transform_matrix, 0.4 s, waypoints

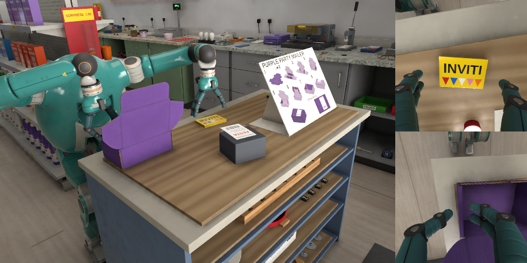R 510 -125 116, -1 10 -99, -1 99 11, 29, tips 0 -24 145, 12 22 146, -12 22 146. L 510 347 72, 1 0 -100, 16 99 0, 126, tips 0 79 143, 12 -77 145, -12 -78 145. Base. Camera 1403 -489 513, -70 59 -41, 67 74 -5
right matrix: -1.000 -0.013 -0.013 0.510 -0.015 0.994 0.105 -0.125 0.012 0.105 -0.994 0.116; gripper: 0.029; thumb: 0.000 -0.024 0.145; index: 0.012 0.022 0.146; middle: -0.012 0.022 0.146
left matrix: -0.986 0.164 0.007 0.510 0.164 0.986 0.003 0.347 -0.006 0.004 -1.000 0.072; gripper: 0.126; thumb: 0.000 0.079 0.143; index: 0.012 -0.077 0.145; middle: -0.012 -0.078 0.145
base: 0.000 0.000 0.000

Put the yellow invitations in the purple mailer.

right matrix: -1.000 -0.017 -0.020 0.510 -0.019 0.994 0.109 -0.126 0.018 0.109 -0.994 0.116; gripper: 0.030; index: 0.012 0.023 0.146; middle: -0.012 0.023 0.147
left matrix: -0.986 0.164 0.009 0.512 0.164 0.986 0.003 0.349 -0.009 0.004 -1.000 0.032; thumb: 0.000 0.068 0.145; index: 0.012 -0.069 0.147; middle: -0.012 -0.068 0.147
